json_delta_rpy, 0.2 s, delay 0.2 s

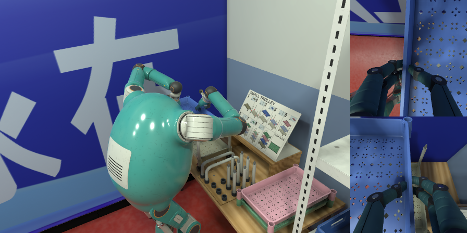R 522 201 901, 25 62 -75, 95 -29 8, 0, tips 0 -10 143, 12 9 144, -12 4 145. L 313 262 902, -2 30 -95, 96 -27 -11, 0, tips 0 6 144, 12 -12 144, -12 -9 146. Base. Camera -533 -838 1660, 55 69 -48, 74 -66 -10

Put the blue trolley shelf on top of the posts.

{"right": {"position": {"x": 26.6, "y": -5.9, "z": -7.3}}, "left": {"position": {"x": 27.5, "y": -6.1, "z": -5.8}, "rotation": {"roll": -0.4, "pitch": 0.2, "yaw": -0.2}, "thumb": {"thumb_x": 0.0, "thumb_y": 1.1, "thumb_z": 1.2}, "middle": {"middle_x": 0.0, "middle_y": 0.0, "middle_z": -1.0}}}
